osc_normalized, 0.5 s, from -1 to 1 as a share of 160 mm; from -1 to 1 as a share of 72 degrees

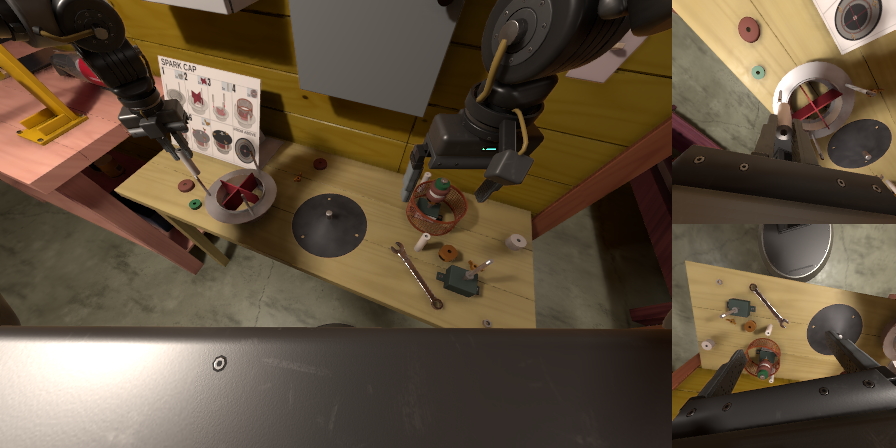R 347 -170 345, 0 0 -100, 0 100 0, 110. L 567 392 232, 0 0 -100, 26 -97 0, 20. Base. Camera 119 1 621, 53 0 -85, 0 -100 0

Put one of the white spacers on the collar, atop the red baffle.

[0.000, 0.000, 0.000, 0.000, 0.000, 0.000, -1.00, 0.004, 0.055, -0.034, 0.000, 0.000, 0.000, 0.69, 0.000, 0.000, 0.000]
